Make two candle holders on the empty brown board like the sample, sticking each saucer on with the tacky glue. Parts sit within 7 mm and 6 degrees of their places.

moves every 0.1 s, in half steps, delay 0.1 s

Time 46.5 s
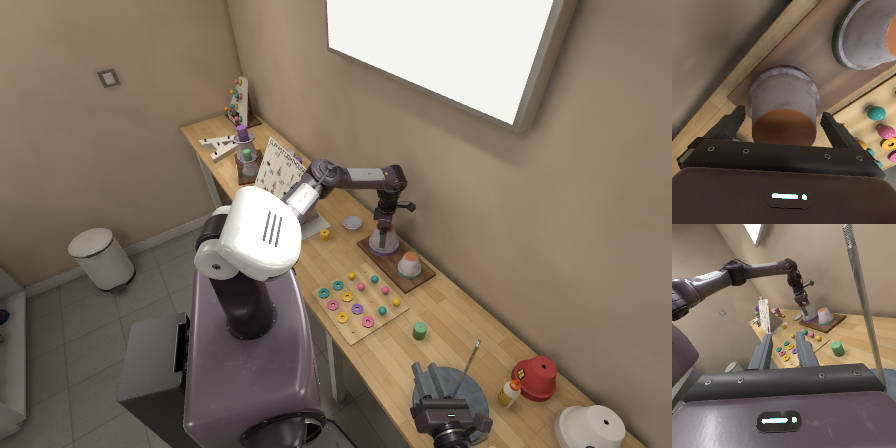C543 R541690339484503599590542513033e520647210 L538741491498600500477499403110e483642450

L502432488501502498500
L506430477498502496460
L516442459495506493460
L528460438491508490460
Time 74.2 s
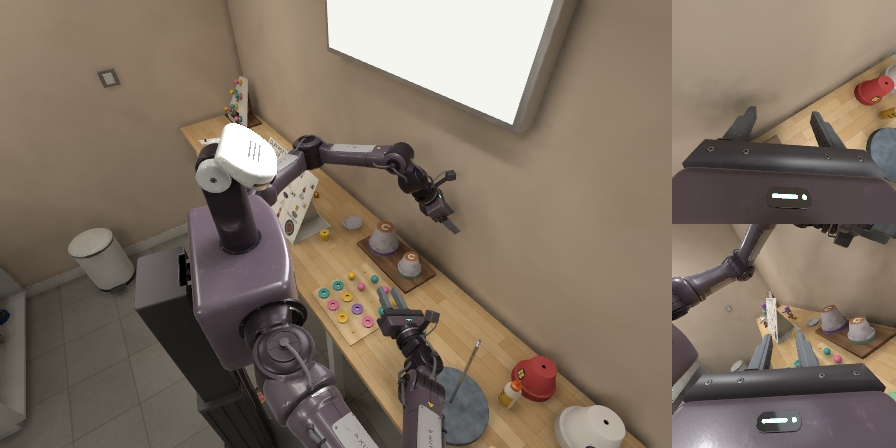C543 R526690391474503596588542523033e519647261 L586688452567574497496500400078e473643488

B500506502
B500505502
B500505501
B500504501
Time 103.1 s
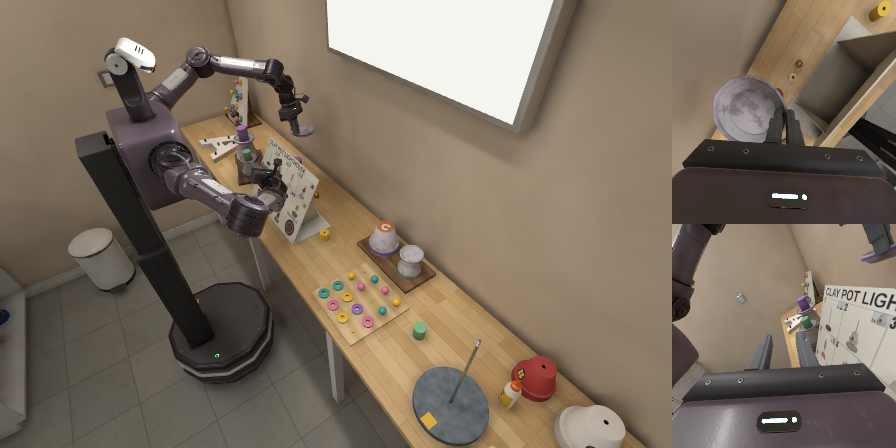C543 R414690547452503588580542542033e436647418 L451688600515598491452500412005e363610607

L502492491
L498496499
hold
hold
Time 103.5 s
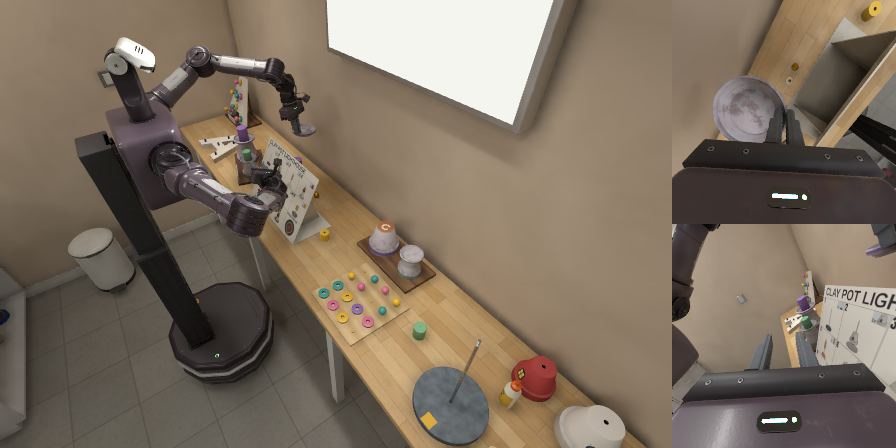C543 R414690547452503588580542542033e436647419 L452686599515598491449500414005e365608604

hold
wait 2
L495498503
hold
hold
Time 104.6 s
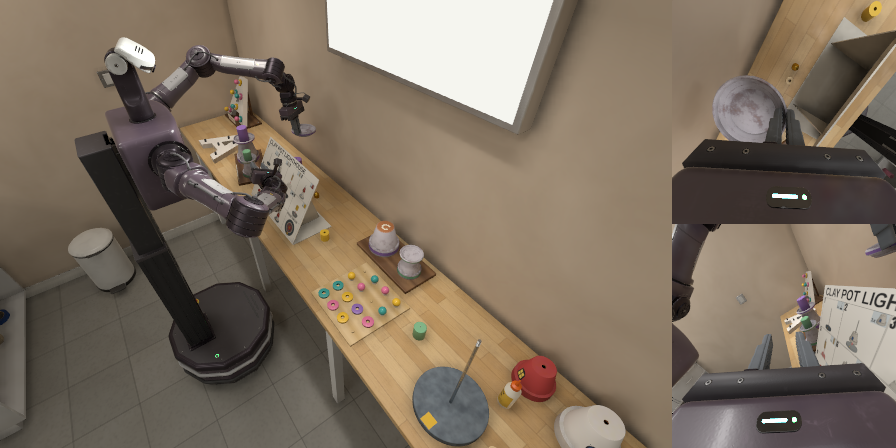C543 R414690547453503588580542542033e437647418 L452686598515598491449500414005e366608603

L502500491 B505467479
B506460474
B507453469
B507448466
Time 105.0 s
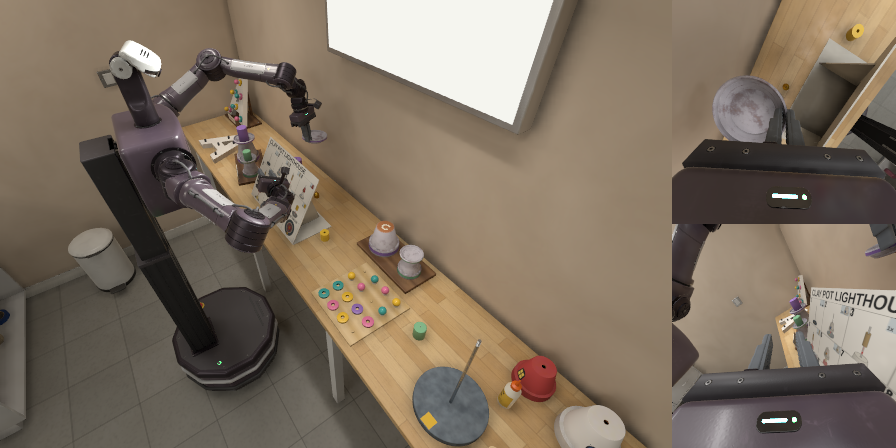C543 R426690531458503591583542537033e440647401 L467687580515598490444500417005e381609591

B507445464
B507443463
B508443463
B507445464
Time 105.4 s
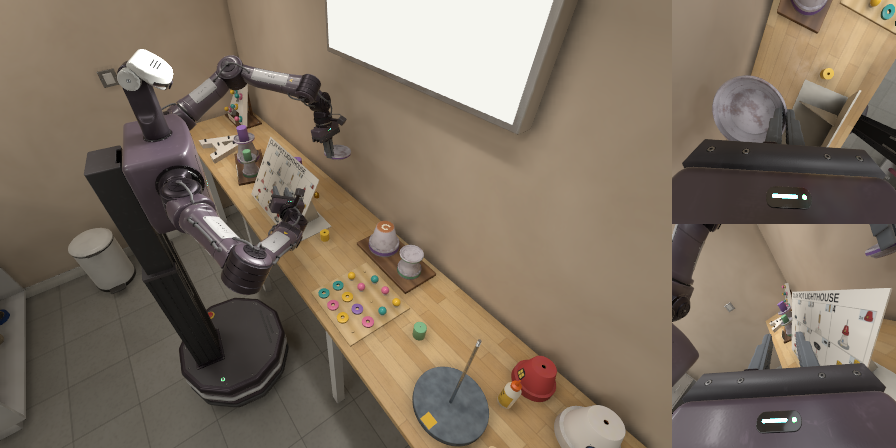C543 R444690501468503595586542527033e444647370 L491686545513598489435500424005e406608566

B507448466
B506453469
B506460473
B505467478
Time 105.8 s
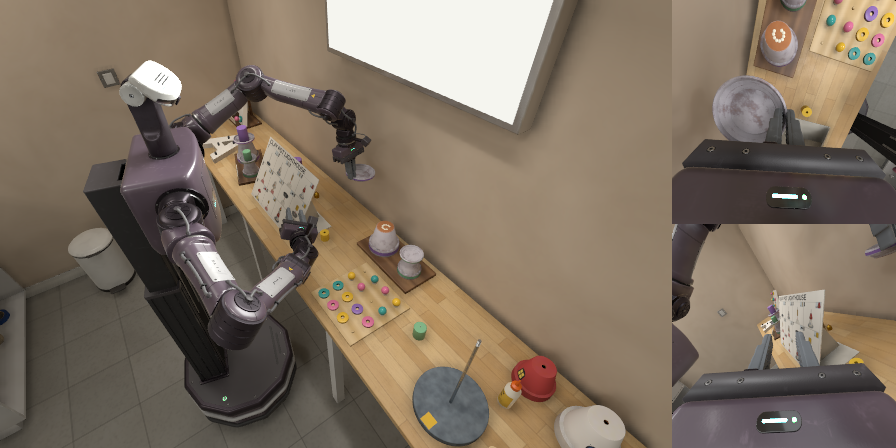C543 R459690470479503598589542518033e445647341 L510686509512599488427500431005e428608540

B504475484
B502485491
B501494496
hold
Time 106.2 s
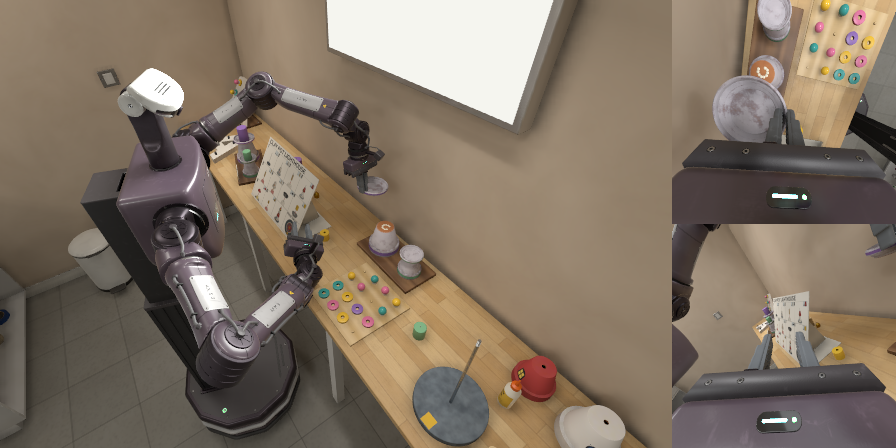C543 R465690455484503599590542514033e444647327 L518686491511599487424500435005e437608526

hold
hold
L499498494500502500500
hold
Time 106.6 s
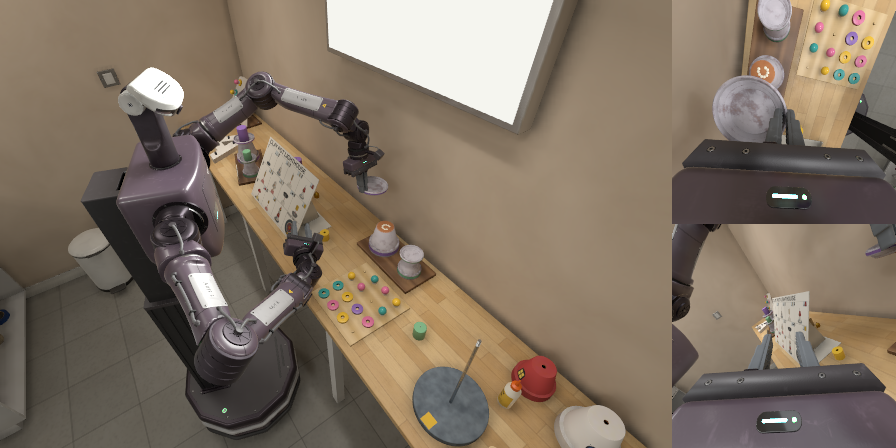C543 R464690456484503599590542513033e444647327 L517686493512598486424500435005e437609526

hold
hold
hold
L499506502500502500500
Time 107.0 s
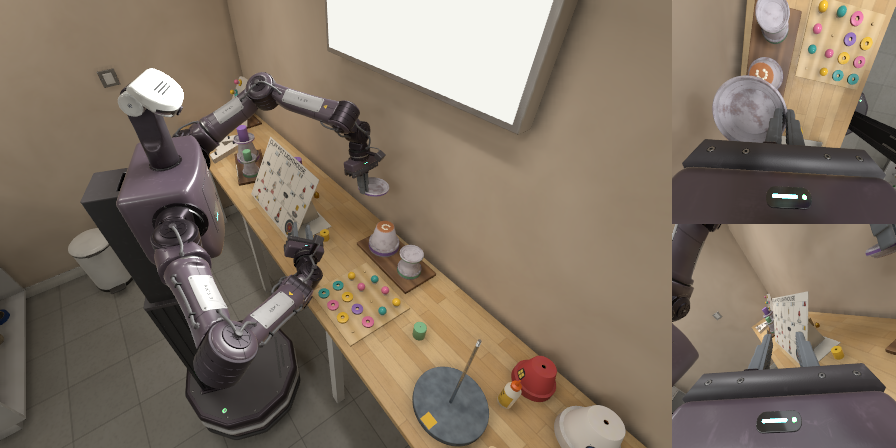C543 R465690455484503599590542513033e444647326 L518686491511598486423500436005e438609525

L504520495500504500500
L512540489501506498500
L519556487501510498500
L523570485500512500500
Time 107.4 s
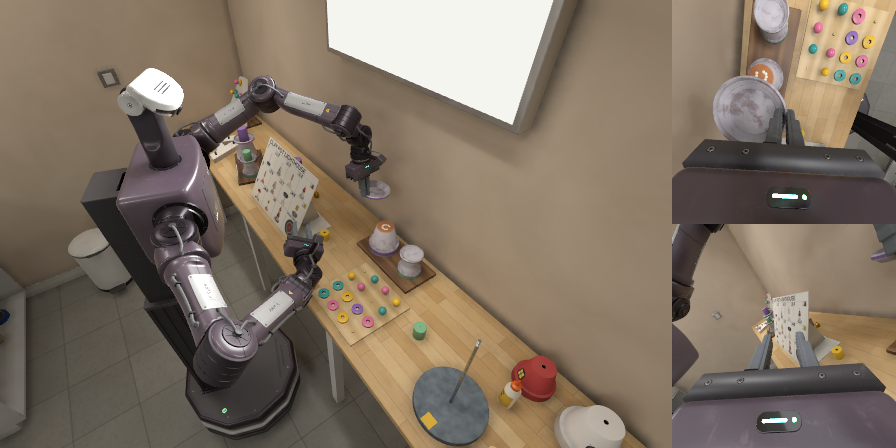C543 R465690455484503599590542513033e444647326 L520691490511598486422500438005e440611523

L523578482500512500500
L521574481500512497500
L517560483500510497500
L509540489501506498500
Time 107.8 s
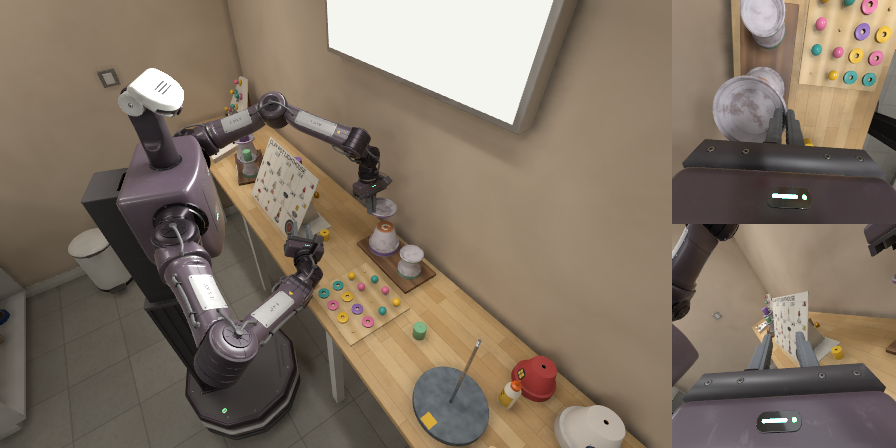C543 R465690455484503599590542513033e444647326 L525708486509598485416500446005e446622516

L502524494501504498500
L497510497
hold
hold
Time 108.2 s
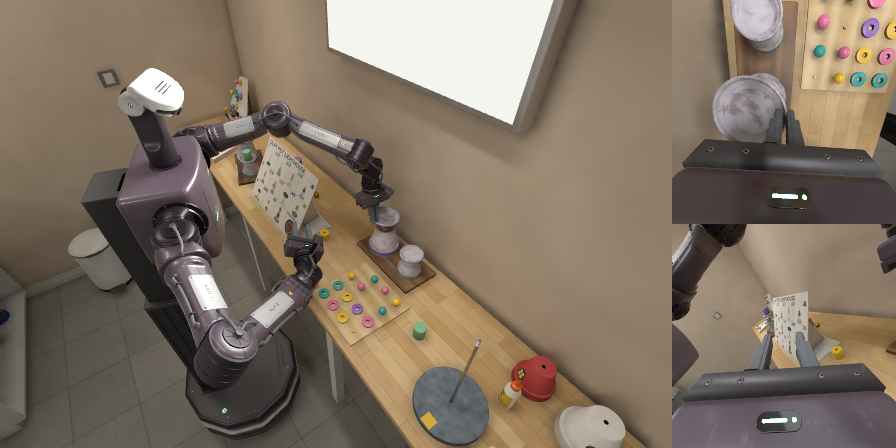C543 R465690455484503599590542513033e444647326 L527715484509599486414500449005e448627513

hold
L499504502501500498500
L500510500503500497500
L500518500504500495500
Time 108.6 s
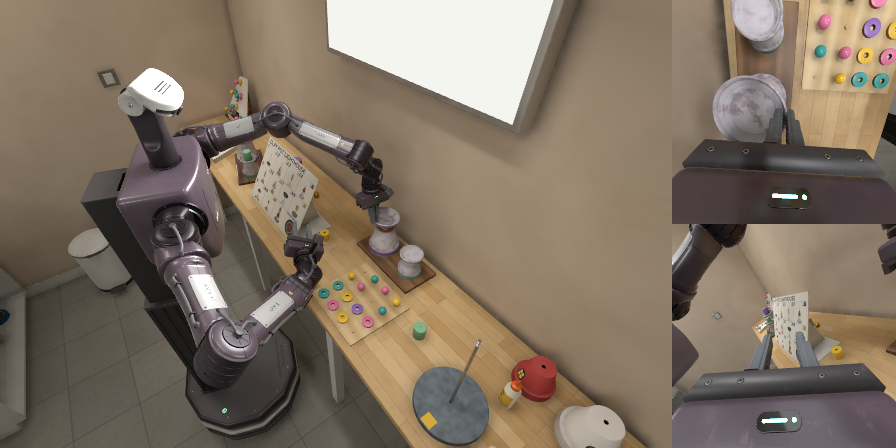C543 R465690455484503599590542513033e444647326 L528716484510599486414501449005e448627513

L500524500505500494500
L498524499505500494500
L497520500504500495500
L497516500
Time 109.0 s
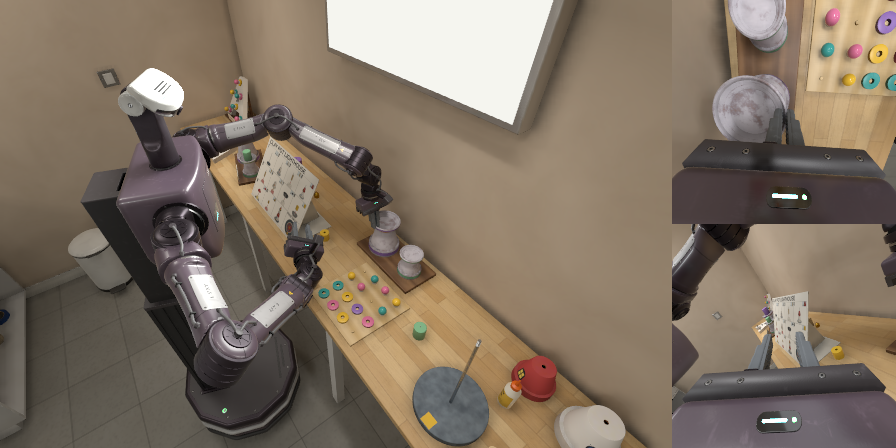C543 R465690455484503599590542513033e444647326 L528721483513599489414506449005e448629512

L496512502
L496506502
L497502503
hold
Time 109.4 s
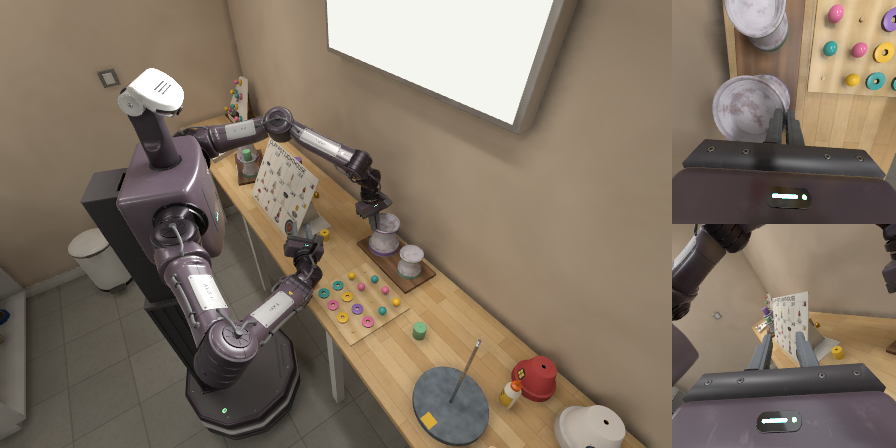C543 R465690455484503599590542513033e444647326 L528724483514599490414507449005e449631512

hold
hold
L496502502500500500521
hold
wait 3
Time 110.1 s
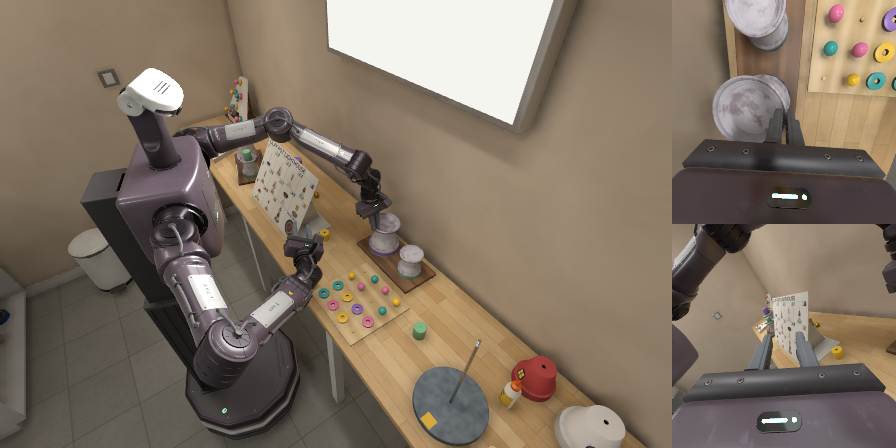C543 R465690455484503599590542513033e444647326 L528724483514599490414507449009e449631512

hold
R497498500
hold
hold
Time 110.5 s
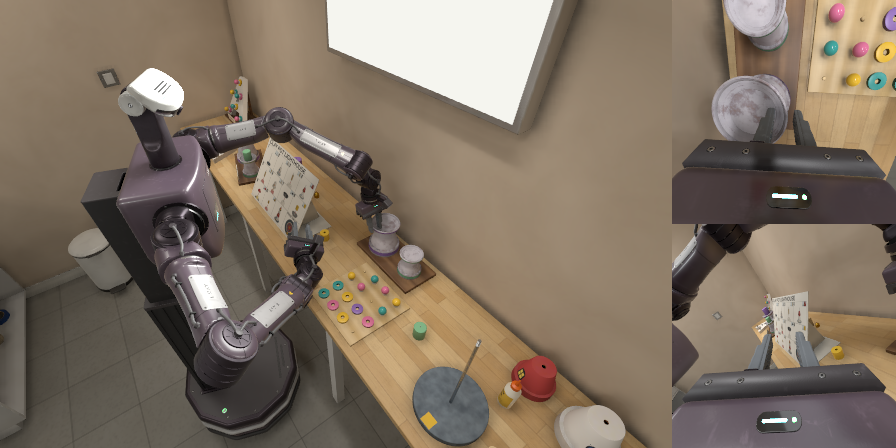C543 R465690455484503599590542513033e444647326 L528724483514599490414507449026e449631512

hold
L496488502
L495478503e498484496
L492460509500496500500
L489448517500492500540
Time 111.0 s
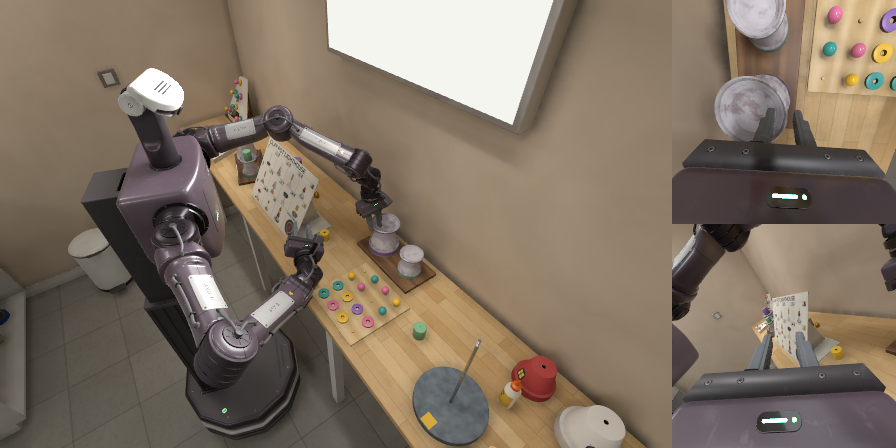C543 R465690455484503599590542513033e444647326 L528722483514599490414507449026e448629513

L483446536498486499540
L479454560500476497540
L474466585500464497540
L471480598500458497539
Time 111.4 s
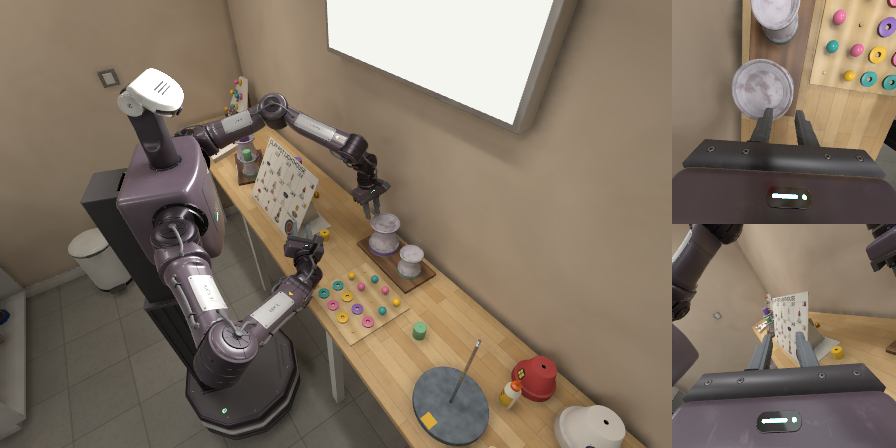C543 R465690455484503599590542513033e444647326 L526711491516598492421508439039e444622521

L466486604500454497500e462490570
L460490605500452497500e457490568
L457492602499454494500
L451496600501454496500
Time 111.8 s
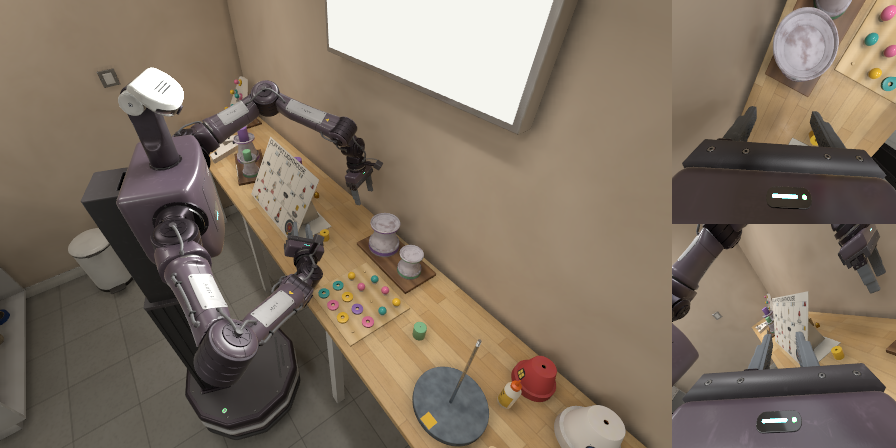C543 R465690455484503599590542513033e444647326 L519707514521598498447509416078e435619538

L449496598501454496500
L447500599498454496500e448504553
L447500599500452497500
L445498597501452496500
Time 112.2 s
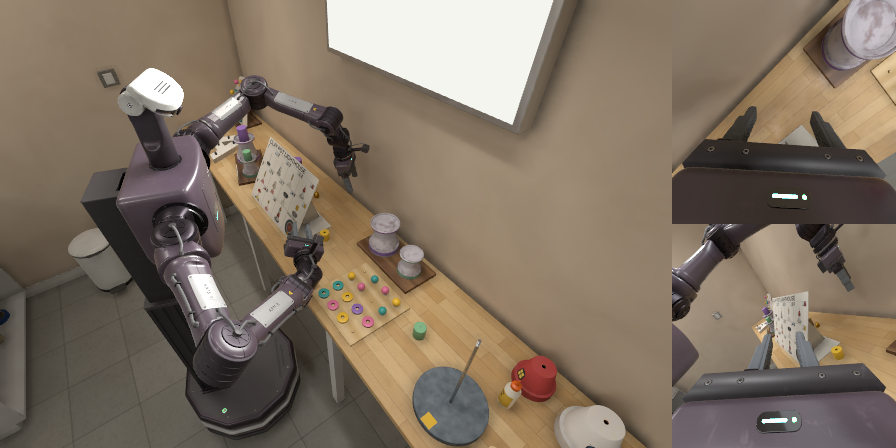C543 R465690455484503599590542513033e444647326 L509707533524597505476511404078e422620553

L445498597501454496500
L445498597500454497500e453508531
L445498597500454497500e454508527
L445500597501454496500e453512526
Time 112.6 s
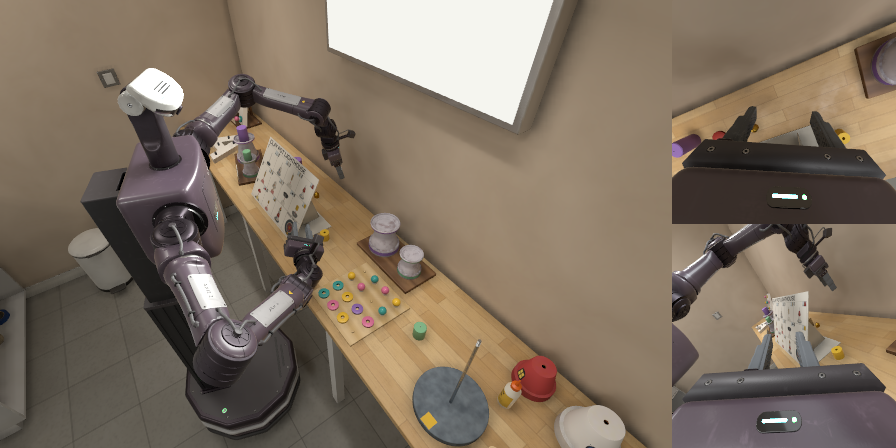C543 R465690455484503599590542513033e444647326 L496707558523596514517510402078e410622562

L444500596501454496500e455514523
L445498595501454496500e462512518
L444498596501452496500e467512514
L444498596498452496500e469514513
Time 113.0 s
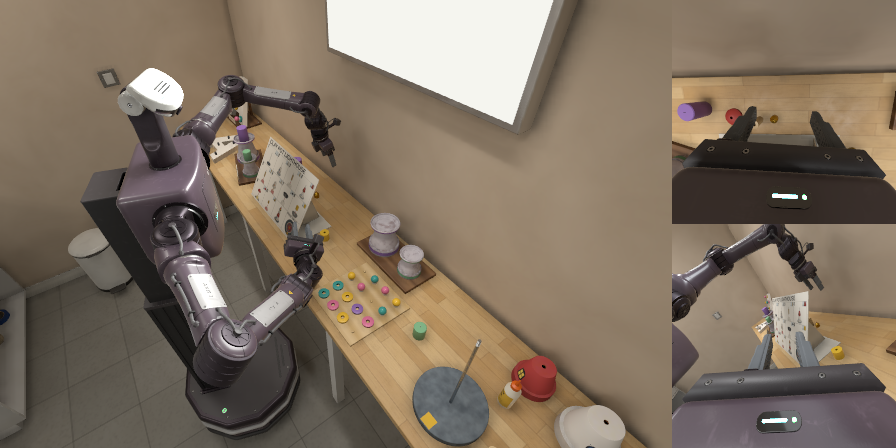C543 R465690456484503599590542513033e444647326 L484707579520596522551509414078e398624568

L445498595498454496500e474512510
L445500595501454496500e481512507
L443504590503454497500e485512506
L439512582501454496500
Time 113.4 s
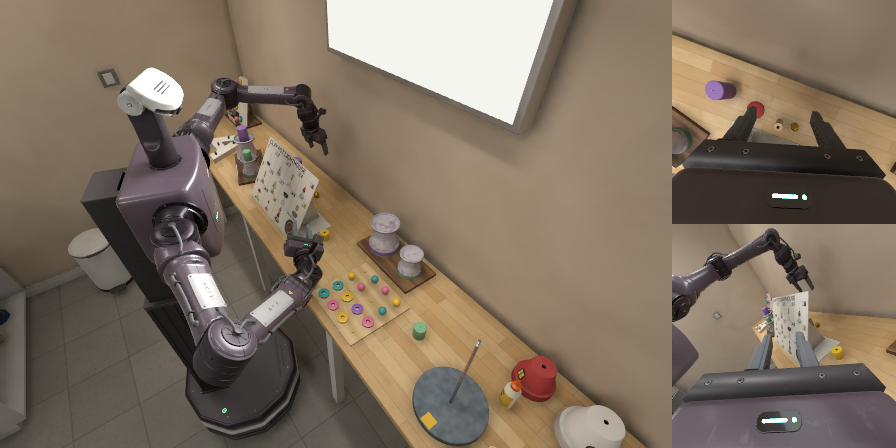C543 R465690456484503599590542513033e444647326 L472707601514595527579506438078e391627571

L436526574501454496500
L432542566501454496500
L430554559501452496500e485534506
L430558553501454496500e488536505
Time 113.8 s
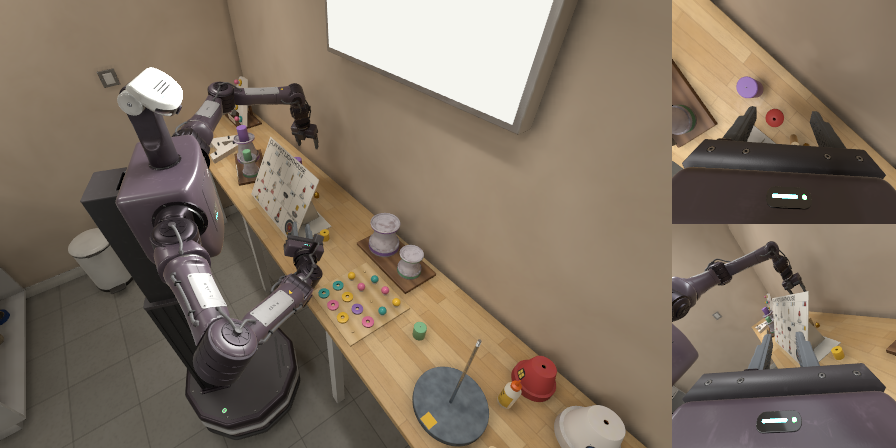C543 R465690456484503599590542513033e444647326 L458714619506595531595504470078e386632572

L433562549501458496500e495530503
L441564542500462497500e502530501
L458560532500472497500
L472552521501484498500
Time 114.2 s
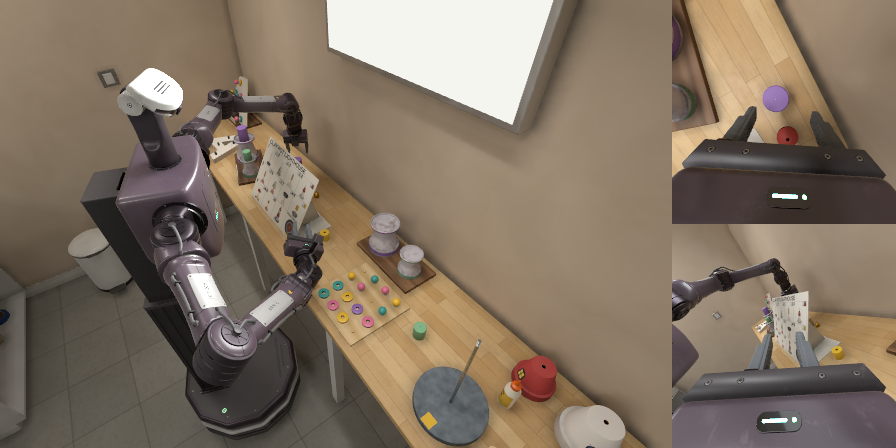C543 R465690456484503599590542513033e444647326 L445726629499595532600501500078e384639573

L487536510501494498500
L495522503
L498508499500500500500
L500500497
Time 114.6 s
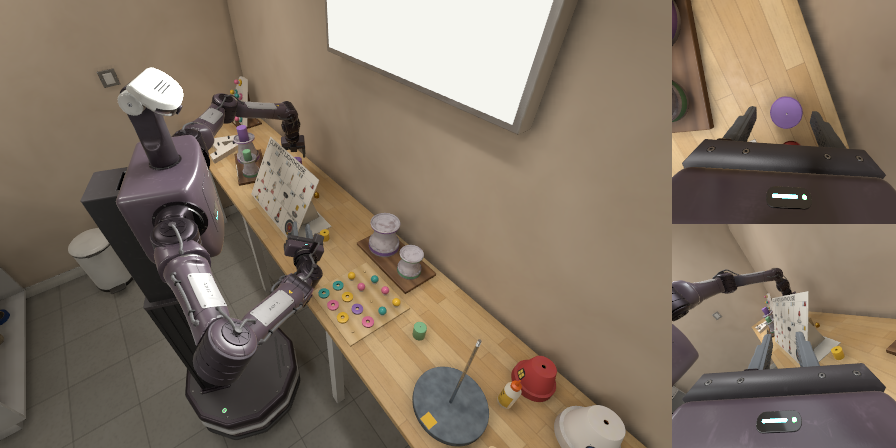C543 R465690456484503599590542513033e444647326 L440737634496595532599500511078e386643573

hold
hold
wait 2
L499496494
hold
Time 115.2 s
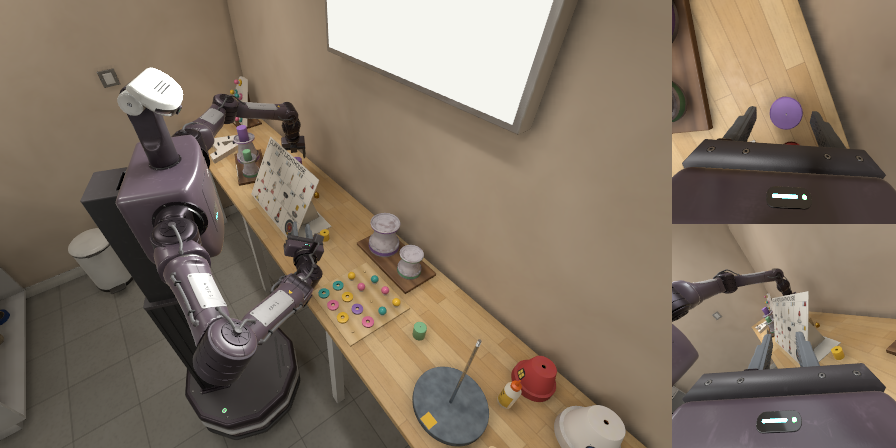C543 R465690456484503599590542513033e444647326 L440738634496595531599500511078e386643573

hold
L500496497
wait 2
L500502497
L501508498
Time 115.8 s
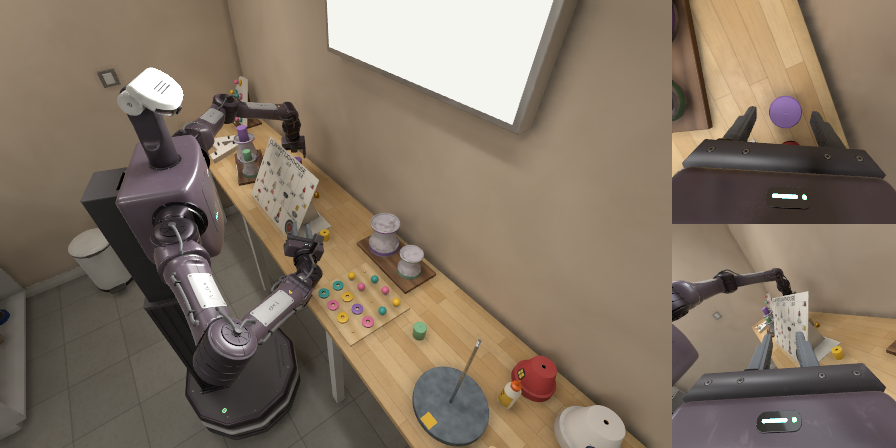C543 R465690456484503599590542513033e444647326 L440738634496595531599500511078e386643573

L500520503
L499532504
L500534503501500498500e518526497
L500532503501500498467e512528495
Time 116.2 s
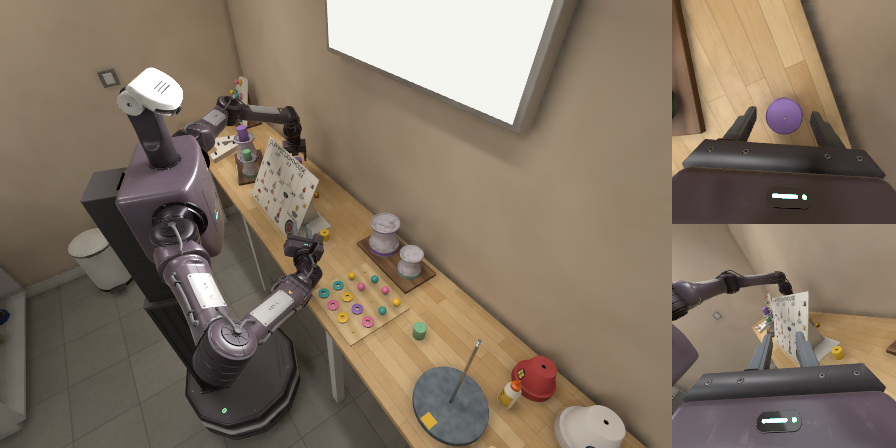C543 R465690456484503599590542513033e444647326 L441743635496595531599500511078e389645572

L497524503
L497512500
L498502499
hold
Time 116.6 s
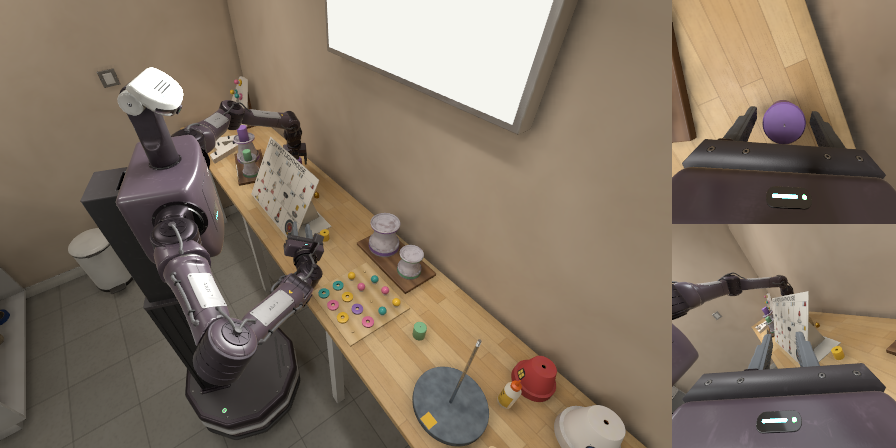C543 R465690456484503599590542513033e444647326 L441748636497595532599500511070e391649572

hold
hold
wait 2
L498490496
L498478496
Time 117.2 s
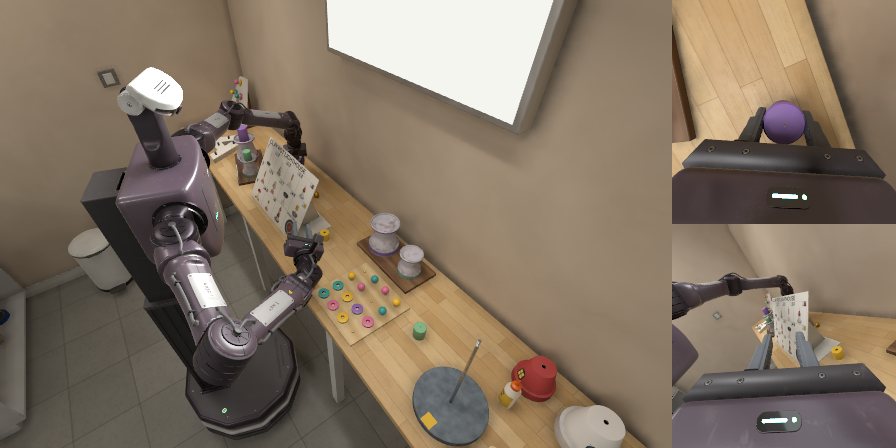C543 R465690456484503599590542513033e444647326 L441748636497595532599500511051e391649572

L502462494500502500500
L506446489500506500500
L519434477500510500500
L529428465500516500500
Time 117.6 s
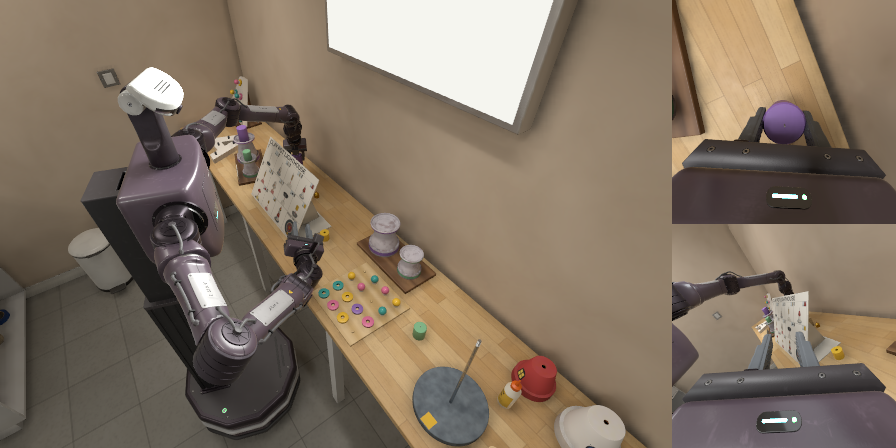C543 R465690456484503599590542513033e444647326 L442739634498595532600500507051e388646572

L544426453500524500500
L550426446500528500500
L554426441500528500500
L554428441500528500500
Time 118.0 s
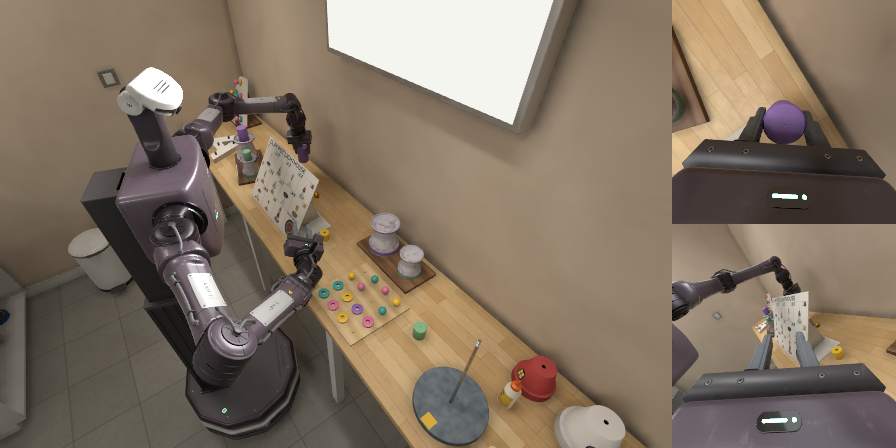C543 R465690456484503599590542513033e444647326 L453723624504595532599500489051e384641573

L555432439500530500500
L555438437500530500500e522478495
L556452429500530500500e528478495
L555464421500530500500
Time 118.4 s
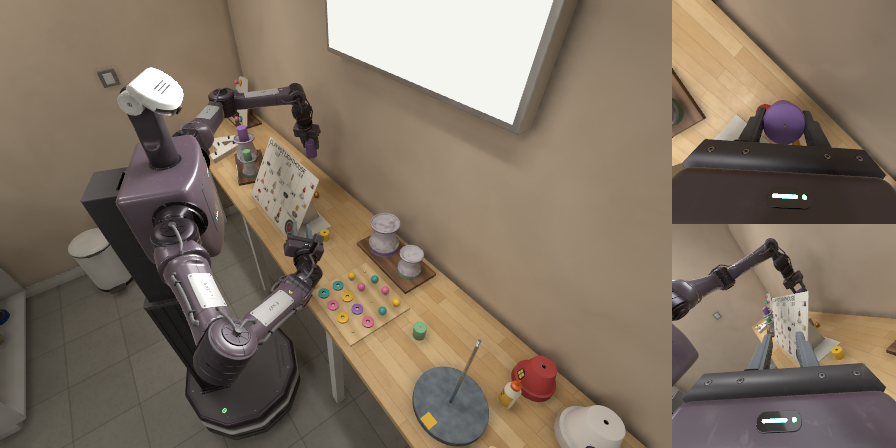C543 R465690456484503599590542513033e444647326 L464711612510595530595500469051e386637573

L554480413500528500500
L557490410500528500500
L555494408500530500500
L554494407500530500500
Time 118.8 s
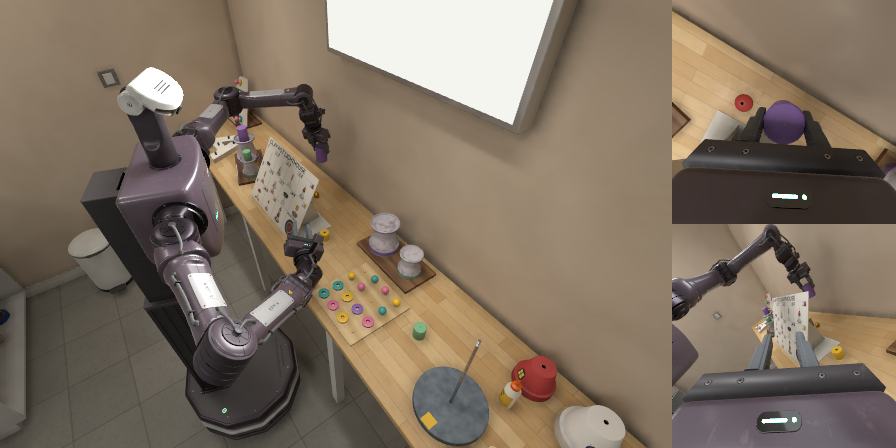C543 R465690456484503599590542513033e444647326 L479706592517595527584500446051e392635571

L557492407500530500500e551488483
L555494408500530500500e553484479
L555492408500530500500
L554492407498530499500
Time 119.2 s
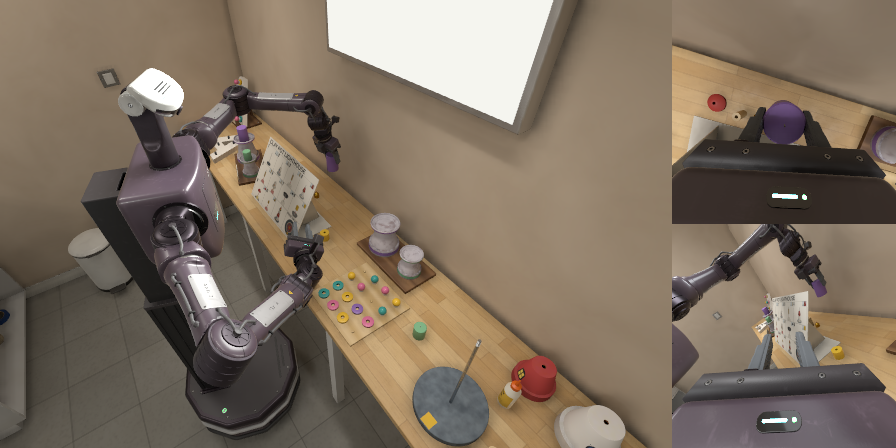C543 R465690456484503599590542513033e444647326 L491705571523595522570500428051e402633568

L554494407498528499500
L554496407500528500500
L555494408501530498500
L554494407501530498500e557490459
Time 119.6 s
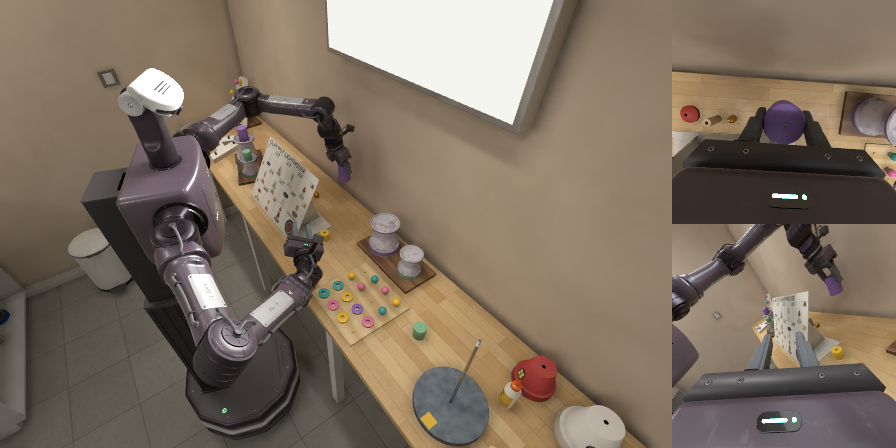C543 R465690456484503599590542513033e444647326 L504704551527595517552500414051e414632562

L553494409500530500500
L553492409500530500500
L553494409498530499500
L553496409498528499500
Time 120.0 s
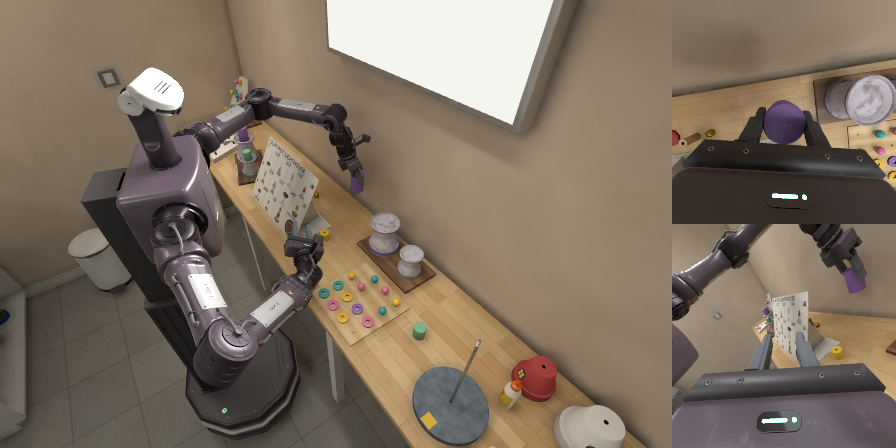C543 R465690455484503599590542513033e444647326 L517704530530595510530500405051e426631553

L551498407500528500500e553496433
L551500407501530498500e554498425
L550500409501530498500e550502422
L547502409498528499500e546504416
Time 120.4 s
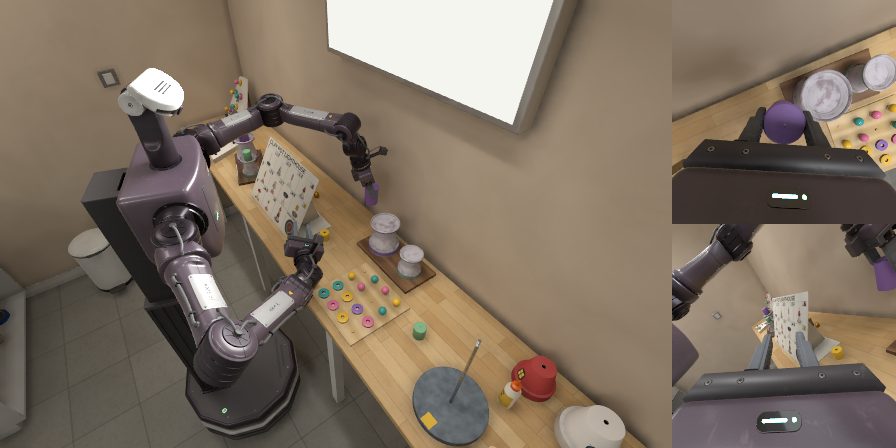C543 R465690455484503599590542513033e444647326 L529704510532595503508500400051e438630539

L542504418498526499500
L536502431500522500500
L523500454500516500500
L512498473500510497500
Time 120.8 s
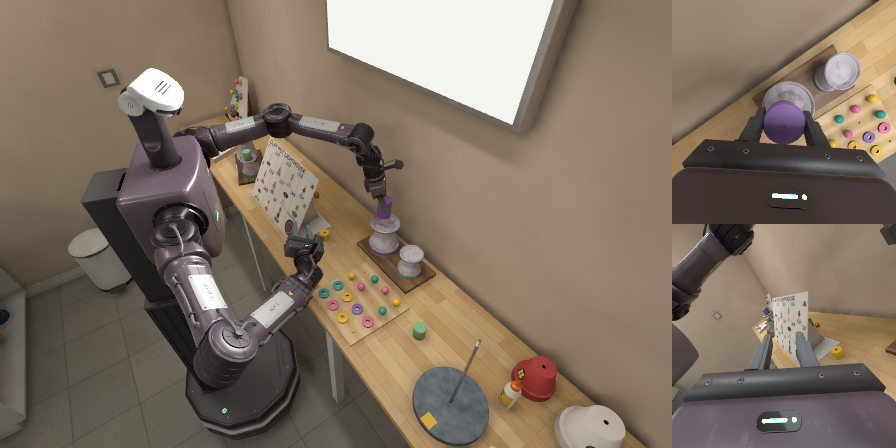C543 R465690455484503599590542513033e444647326 L539705492531595497489500401051e447631521

L502498491
L497498500
hold
hold
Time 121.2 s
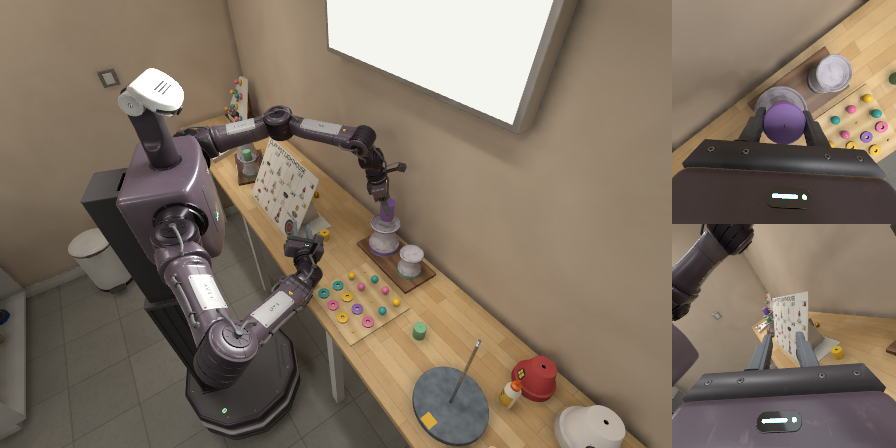C543 R465690455484503599590542513033e444647326 L540705490532595496487500401051e448632517

hold
hold
L495498503
L492498506
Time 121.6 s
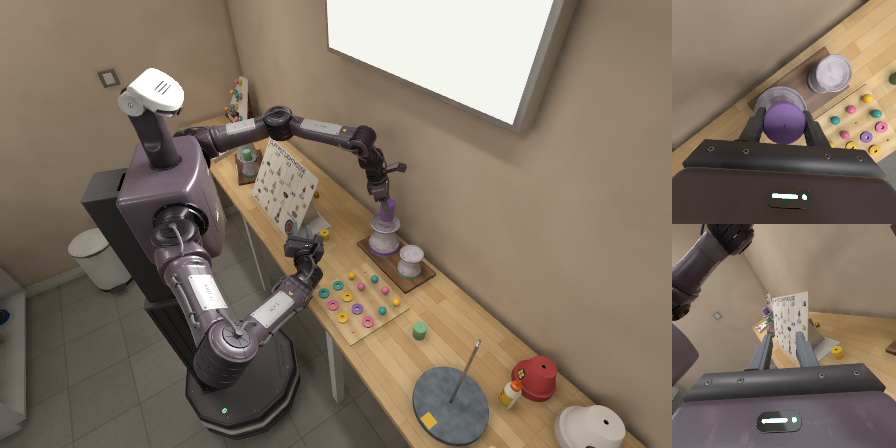C543 R465690455484503599590542513033e444647326 L540705490532595496487500401051e448632517

hold
L495498503
hold
hold
L494504501
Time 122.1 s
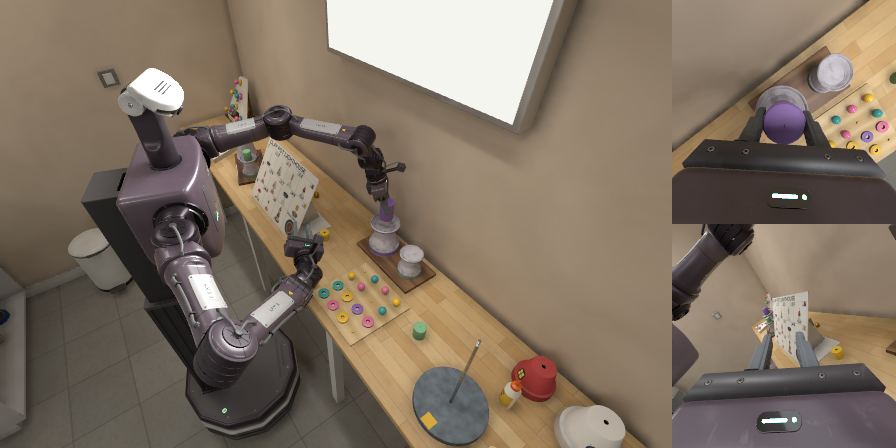C543 R465690455484503599590542513033e444647326 L540706490532595496487500401051e448632518

L493510502500500497500
L492520504498502496500
L492526504498502496500
L493528502
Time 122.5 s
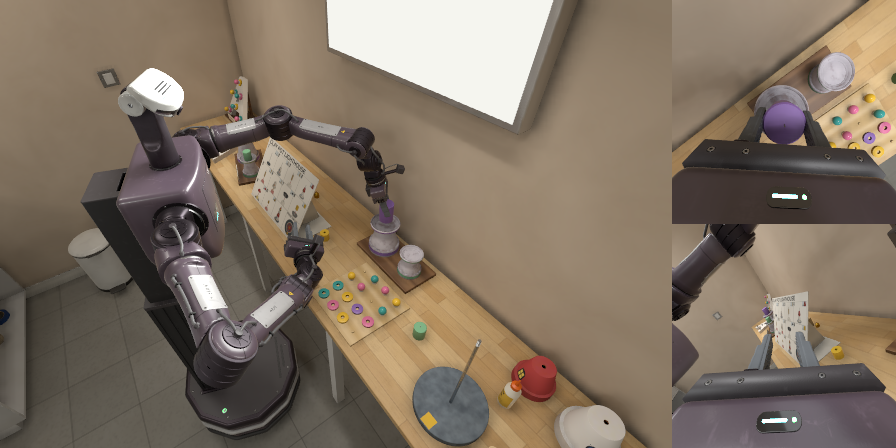C543 R465690455484503599590542513033e444647326 L540708490533594495486500401051e447634520

L494526501500500497500
L494522501
L495516503
L496508502
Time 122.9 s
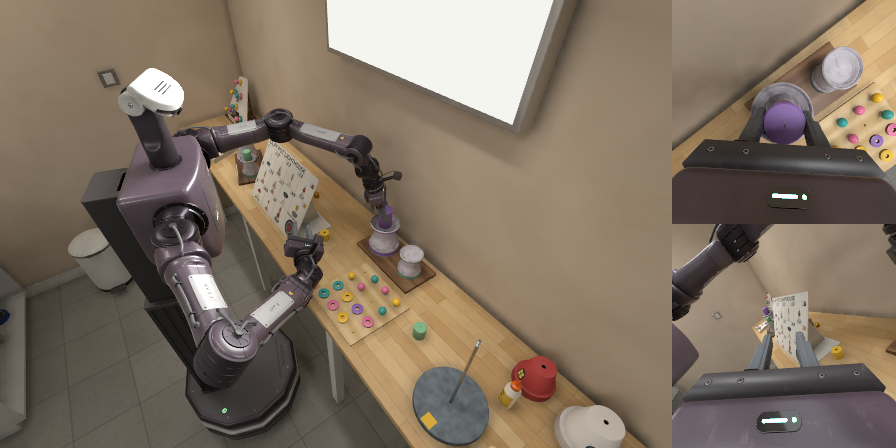C543 R465690455484503599590542513033e444647326 L539715490535593495486500401051e447637523

L496504502
hold
hold
L496502502500500500523
hold
